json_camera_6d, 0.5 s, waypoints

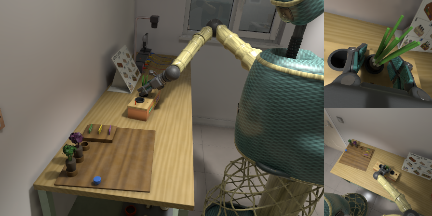R -113 -117 1496, -75 36 55, 36 -48 80, 66. Base. Camera 735, 8 -88 -47
{"arm": {"position": [-0.113, -0.117, 1.496], "rotation": [-0.552, -0.801, -0.232, 0.361, -0.480, 0.799], "gripper": 0.066}, "base": [0.000, 0.000, 0.000]}

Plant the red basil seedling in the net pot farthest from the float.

{"arm": {"position": [-0.051, -0.117, 1.460], "rotation": [-0.551, -0.801, -0.232, 0.361, -0.480, 0.799], "gripper": 0.066}, "base": [0.000, 0.000, 0.000]}
